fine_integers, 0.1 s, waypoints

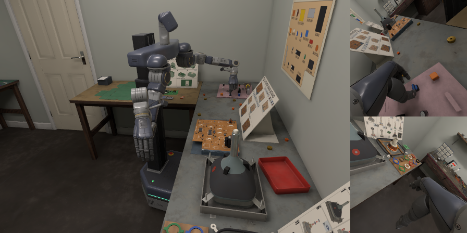R 201 -600 915, 0 0 -100, 50 -86 0, 96, tips 15 -12 123, 21 106 124, 4 106 125, -13 107 122, -28 104 102. L 383 494 790, 0 -1 -100, -11 99 -1, 20, tips 15 -22 125, 15 -70 125, 6 -44 74, -10 -41 66, -22 -39 59. Base. Camera 600 -1223 1443, -35 82 -46, 93 37 -6
20146,-59984,91548,-30330,-8175,-37,9600,1497,-1203,12307,2110,10565,12424,396,10633,12532,-1254,10668,12163,-2815,10436,10223,38335,49395,78993,1793,-31334,187,1970,1519,-2229,12490,1505,-7031,12547,638,-4366,7418,-974,-4067,6618,-2155,-3910,5940,0,0,0

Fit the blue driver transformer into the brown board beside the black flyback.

20125,-60057,91516,-30308,-8175,-55,9600,1492,-1200,12307,2113,10562,12425,393,10631,12533,-1256,10666,12164,-2816,10434,10224,38202,50329,77592,1759,-31349,50,1935,1535,-2236,12492,1483,-7056,12548,654,-4364,7334,-975,-4070,6631,-2138,-3911,5925,18,29,-13
